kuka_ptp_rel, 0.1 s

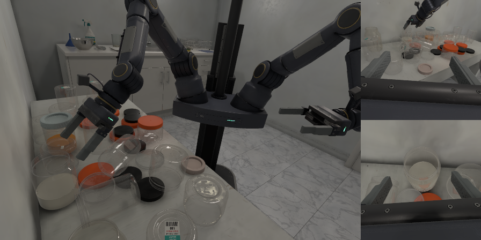R joints 15 40 7 90 80 -35 100, 642 -396 152, 59 -43 -68, -59 -81 0, 110. L joints 18 37 -14 101 66 90 34, 464 184 235, 17 -98 -7, -98 -17 0, 110. Torso joints 488. Camera 1009 -85 449, -89 -10 -44, -16 98 9

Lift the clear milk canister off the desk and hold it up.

R: PTP_REL {A1 0.00, A2 0.03, A3 0.01, A4 -0.07, A5 0.05, A6 0.00, A7 -0.07}
